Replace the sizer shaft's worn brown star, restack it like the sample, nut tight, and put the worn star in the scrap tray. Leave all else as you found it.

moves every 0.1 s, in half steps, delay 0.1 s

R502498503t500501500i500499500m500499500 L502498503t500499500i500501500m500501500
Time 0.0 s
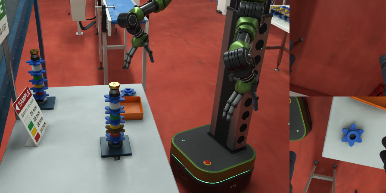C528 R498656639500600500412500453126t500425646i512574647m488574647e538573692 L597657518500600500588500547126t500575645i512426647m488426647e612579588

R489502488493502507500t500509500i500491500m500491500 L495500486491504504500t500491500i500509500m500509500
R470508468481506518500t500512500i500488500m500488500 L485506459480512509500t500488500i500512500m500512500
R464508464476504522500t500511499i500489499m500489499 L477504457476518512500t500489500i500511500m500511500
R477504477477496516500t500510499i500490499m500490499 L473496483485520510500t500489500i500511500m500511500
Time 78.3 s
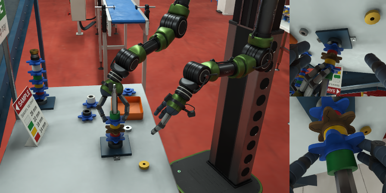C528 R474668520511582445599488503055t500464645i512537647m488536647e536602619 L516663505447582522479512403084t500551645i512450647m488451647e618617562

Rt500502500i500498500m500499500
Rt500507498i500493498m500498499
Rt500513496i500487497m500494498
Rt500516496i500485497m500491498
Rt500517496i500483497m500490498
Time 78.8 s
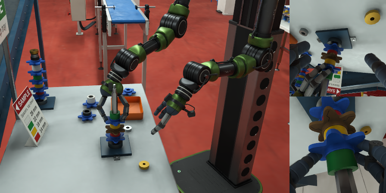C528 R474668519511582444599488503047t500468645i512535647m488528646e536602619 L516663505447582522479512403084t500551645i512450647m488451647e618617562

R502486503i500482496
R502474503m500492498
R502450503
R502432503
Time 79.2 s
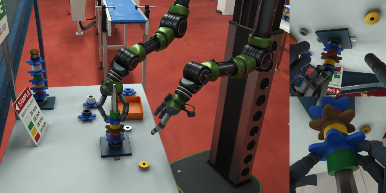C528 R474666519511582444599488503045t500469645i512535647m488526646e537603620 L516663505447582522479512403084t500551645i512450647m488451647e618617562

R502414503
R502406503
R501400502
R501400502
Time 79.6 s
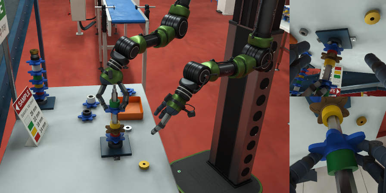C528 R474653519511582444599488503045t500469645i512535647m488526646e538604621 L516663505447582522479512403084t500551645i512450647m488451647e618617562

R501400502
R501402504
R501408504
R500416503
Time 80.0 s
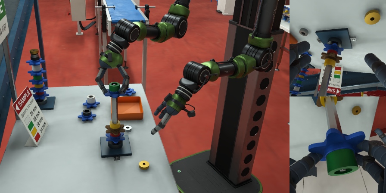C528 R474636519511582444599488503045t500469645i512535647m488526645e537603620 L516663505447582522479512403084t500551645i512450647m488451647e618617562

R501430502
R501444502
R501464502
R501482502
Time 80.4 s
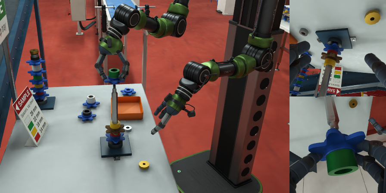C528 R474622520511582444599488503045t500469645i512535647m488526645e535601617 L516663505447582522479512403084t500551645i512450647m488451647e618617562

hold
hold
hold
R497498524500502500500
R492498547500506500500
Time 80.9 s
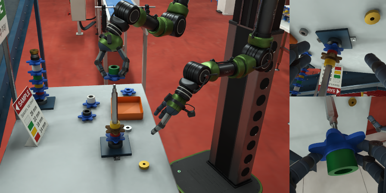C528 R474621519511582444599488503045t500469645i512535647m488526645e535600617 L516663505447582522479512403084t500551645i512450647m488451647e618617562

R484498582500508500500
R478500605500510500500
R476506619500512500500
R474516623500512500500
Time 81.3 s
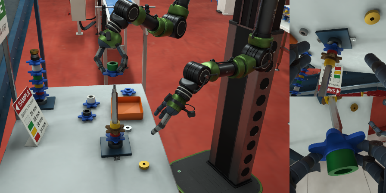C528 R472621531509582444599488499045t500469645i512535647m488526645e536604624 L516663505447582522479512403084t500551645i512450647m488451647e618617562

R475528622500512500500
R476538619500514500500
R477550614500514500500
R477560611500514500500
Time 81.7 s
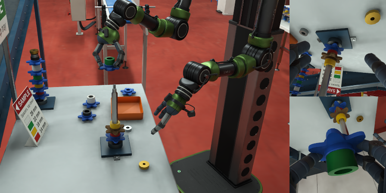C528 R466626555504582443599488490045t500469645i512535647m488526645e543612639 L516663505447582522479512403084t500551645i512450647m488451647e618617562

R479568607500512500500
R478570605500512500500
R480572604500512500500
R480572604500512500500
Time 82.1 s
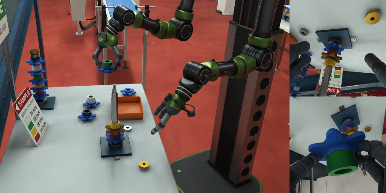C528 R462637572500582443598488483045t500469645i512535647m488526645e548614647 L516663505447582522479512403084t500551645i512450647m488451647e618617562

R480572604500514500500
R479572603501514502500
R479572603501514502500
R479572603501512502500
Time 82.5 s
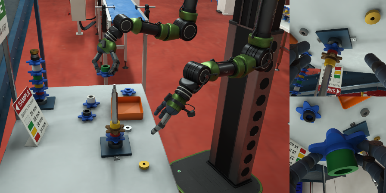C528 R458650590496582443596488476045t500469645i512535647m488526645e555616654 L516663505447582522479512403084t500551645i512450647m488451647e618617562

R480570604500512500500
R480570604500512500500
R480572604500514500500
R479572603501514502500
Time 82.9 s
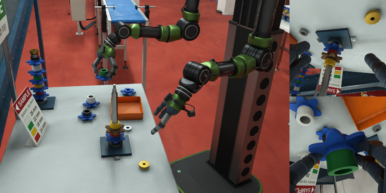C528 R454663608492582443594488469045t500469645i512535647m488526645e559617657 L516663505447582522479512403084t500551645i512450647m488451647e618617562

R481574599501514502500
R484578592503512500500
R487582572502510499500
R491586550
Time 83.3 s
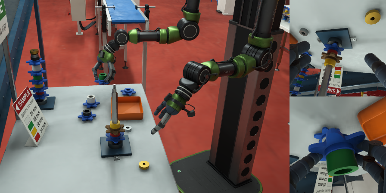C528 R450677626487582444591488461045t500469645i512535647m488526645e559617659 L516663505447582522479512403084t500551645i512450647m488451647e618617562

R495584528
R499576513
R501560504
R504544502
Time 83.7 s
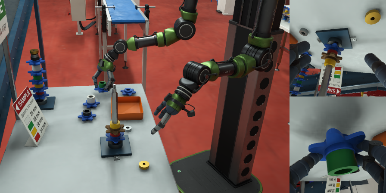C528 R449693632486582445590487459045t500469645i512535647m488526645e553616659 L515663505447582521479512403084t500551645i512450647m488451647e618617562

R503524500
hold
hold
hold
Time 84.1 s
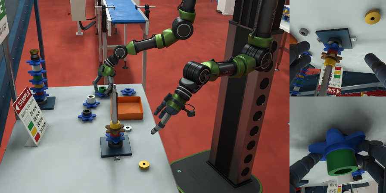C528 R449698632486582445590488459045t500469645i512535647m488526645e552616659 L515663505447582521479512403084t500551645i512450647m488451647e618617562

hold
hold
R502498499
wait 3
Rt500509498i500491498m500496499 L481500508494504499500t500495500i500507500m500504500
Rt500501500i500499500m500499500 L458502517491510497500i500509500
Rt500498500i500501500m500501500 L425506528481518494500t500495500i500504500m500504500
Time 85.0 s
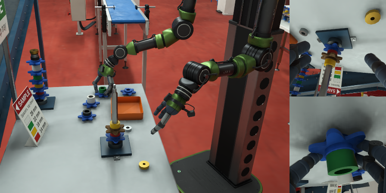C528 R449698632486582445590488459045t500469645i512536647m488527646e552616659 L514663505448583521478511403079t500549645i512453647m488452647e616617561

Rt500497500i500502500m500503500 L403508536478524493500t500495500i500504500m500504500
Rt500497500i500503500m500504500 L397510540481520494500t500495500m500504500
R502496499t500492500i500508500m500511500 L403514539489512495500t500499500i500501500m500501500
R503480500t500484500i500516500m500519501 L410516536t500494500i500505500m500504500
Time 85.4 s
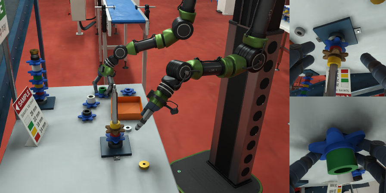C528 R449698632486582445590488459051t500465645i512538647m488529646e552616659 L500664511454587518468502405069t500543645i512458647m488456647e608616557

R504458499i500512500m500518501 L414520533498502501500t500499500i500501500m500502500
R503430498t500491500i500505499 L423522529t500495499i500504499m500504499
R506412488 L435526526t500501500i500499500m500501500
R515412458498492501500i500499500 L452528519
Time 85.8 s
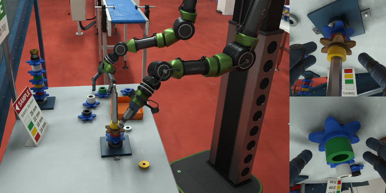C528 R449690632486582445590488459082t500450645i512550647m488549647e556616659 L482669517455588517465500406062t500539645i512461647m488460646e594613554

R521422425498486501500 L466528514i500498500
R530440396500480500500 L481518508
R533454382500478500500 Lt500501500
R536464377500476500500
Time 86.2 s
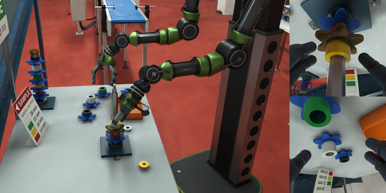C528 R452678621489582444593488465083t500449645i512550647m488549647e559617658 L476673519455587517465500406065t500541645i512460647m488460647e589612553

R535466376498476501500
R535466376498476501500 L503500500
R535468376497476500500
R535468376499476498500
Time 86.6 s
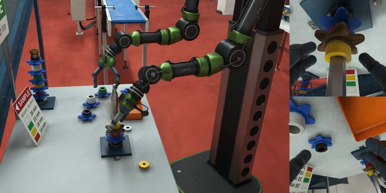C528 R458672599497582444597489478083t500449645i512550647m488550647e558616656 L476673519454587517465500406065t500542645i512460647m488460647e589611553

R535468376499476498500
R535468378500476500500
R534470384500478500500
R530474403500482500500
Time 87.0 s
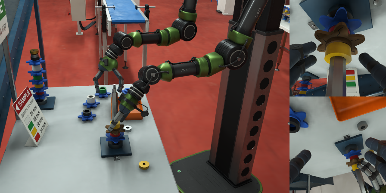C528 R464666577506582444599488493083t500449645i512550647m488550647e553616651 L476674519454587517465500406065t500542645i512460647m488460647e589611553

R522478426498486501500
R513488459
R507494483
hold
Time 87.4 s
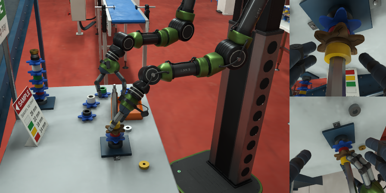C528 R468663562511583445599489502083t500449645i512550647m488550647e549614646 L476674519454587517465500406065t500542645i512460647m488460647e589611553

hold
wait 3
L502498499
hold
hold
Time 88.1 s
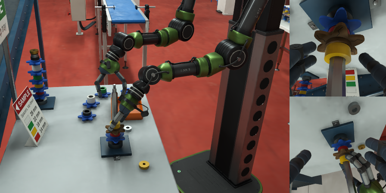C528 R468663562511582444599489502083t500449645i512550647m488550647e549614646 L476674519454587517465500406065t500542645i512460647m488460647e589611553

hold
Lt500496500i500504500m500504500
Lt500488500i500512500m500512500
Lt500488500i500512500m500512500
Lt500488500i500512500m500512500
Lt500488500i500512500m500513500
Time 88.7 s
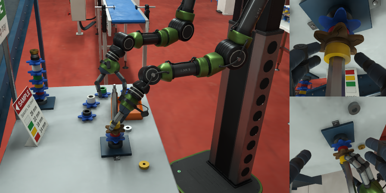C528 R468663562511582444599489502083t500449645i512550647m488550647e549614646 L476674519454587517465500406047t500532646i512468647m488468647e589611553

Lt500496499i500503499m500504499
Lt500491497i500507498m500507498
Lt500485494i500511496m500512496
L503496500t500484495i500512497m500513496
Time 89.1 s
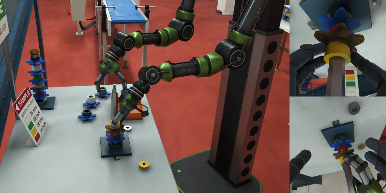C528 R468663562511582444599489502083t500449645i512550647m488550647e549614646 L476674519454587517465500406033t500525645i512475646m488475647e589611553

L503484500i500512497m500514496
L502466499
L502440499
L503416500
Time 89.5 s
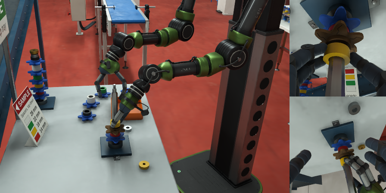C528 R468663562511582444599489502083t500449645i512550647m488550647e549614646 L476671519454587517466500406030t500524644i512477646m488476647e589612553

L501398502
R500500497 L501390502
R502506479 L501388502
R505514455 L501388502
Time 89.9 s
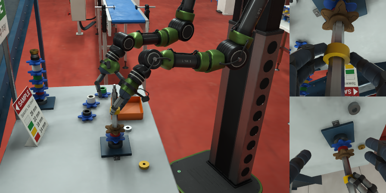C528 R468663561511582444599489502083t500449645i512550647m488550647e548614645 L476653519454587516466500406030t500523644i512477646m488476647e590612553

R511524424 L500388500
R516532401 L502390499
R517532391 L503400500
R517528395500500500500 L504408499
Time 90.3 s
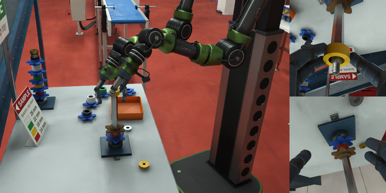C528 R469667550511582444599489502083t500449645i512550647m488550647e545612640 L476636519454587516466500406030t500523644i512477646m488476647e587611552

R517524403 L521422495
R518522407 L541434489
R518524417 L573458476
R516526428 L602482465
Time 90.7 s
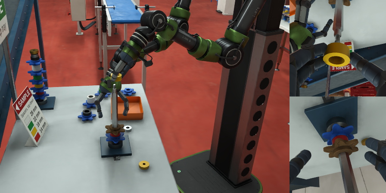C528 R472672532511582444599488502083t500449645i512550647m488550647e539607628 L479621518454587516466500406030t500523644i512477646m488476647e585610551

R513528445 L621506457
R510528462 L626518456
R505518479 L622528459
R503508493 L615532462
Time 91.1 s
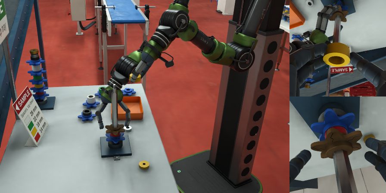C528 R474677520511582444599488503083t500449645i512550647m488550647e535601618 L498620511454587517466500406030t500523644i512477646m488476647e597614552

L596528470
L573522479
L542512487
hold
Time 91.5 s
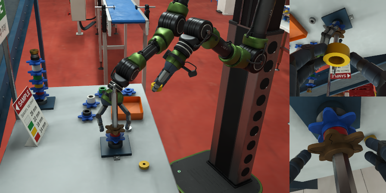C528 R475678519511582444599488502083t500449645i512550647m488550647e534600616 L517626504454587517465500406030t500523644i512477646m488476647e611616557

hold
hold
hold
L502498503
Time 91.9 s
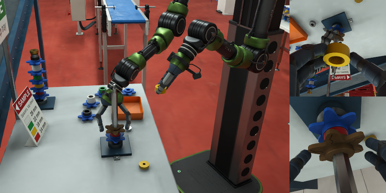C528 R474678519511582444599488502083t500449645i512550647m488550647e534600616 L518626503454587517465500406030t500523644i512477646m488476647e612616557

hold
L503498505
R501498504
hold
hold
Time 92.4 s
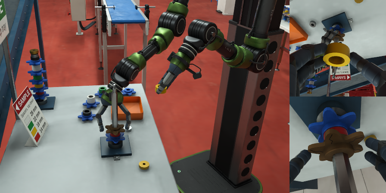C528 R474678519511582444599488502083t500449645i512550647m488550647e534600616 L518626504454587517465500406030t500523644i512477646m488476647e612616557

hold
Rt500505500i500496500m500496500
Rt500512500i500488500m500488500
Rt500512500i500488500
Rt500512500i500488500m500488500
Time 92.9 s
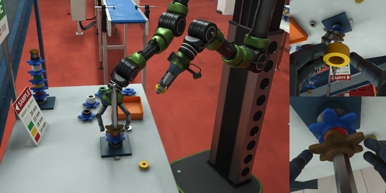C528 R474678519511582444599488502074t500454645i512545647m488545647e534600616 L518626504454587517465500406030t500523644i512477646m488476647e612616557

Rt500512500i500488500m500488500
Rt500512500i500488500m500488500
Rt500502500i500498500m500499500
Rt500507498i500492498m500498499
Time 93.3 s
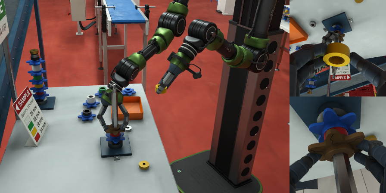C528 R474678519511582444599488502049t500467646i512535647m488531647e534600616 L518626504454587517465500406030t500523644i512477646m488476647e612616557

Rt500513496i500487497m500494498
Rt500515495i500485496m500491497
R502496503t500517496i500482497m500490498
R502486503i500481496
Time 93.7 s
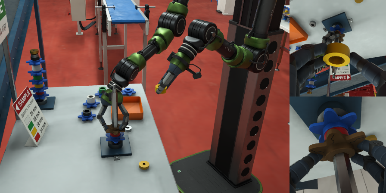C528 R474679519511582444599488502045t500469645i512535647m488527645e534600616 L518626504454587517465500406030t500523644i512477646m488476647e612616557

R502470503
R502444503
R502422503
R501406502
